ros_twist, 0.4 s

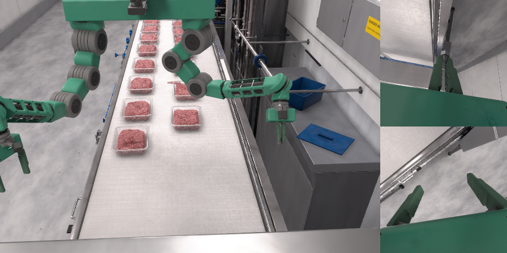R 601 -405 1244, 18 9 -98, 94 -32 14, 104. L 337 557 1169, 61 -4 -79, 7 100 0, 8. Base. Camera 1502 134 2000, -84 4 -54, 5 100 0

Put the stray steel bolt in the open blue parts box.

right_twist: {linear: {x: 0.000, y: 0.000, z: 0.000}, angular: {x: 0.00, y: 0.00, z: 0.00}}
right_gripper: {position: 0.104}
left_twist: {linear: {x: -0.053, y: 0.113, z: 0.035}, angular: {x: -0.01, y: -0.01, z: 0.19}}
left_gripper: {position: 0.000}
cmd_vel: {linear: {x: 0.000, y: 0.000}, angular: {z: 0.000}}
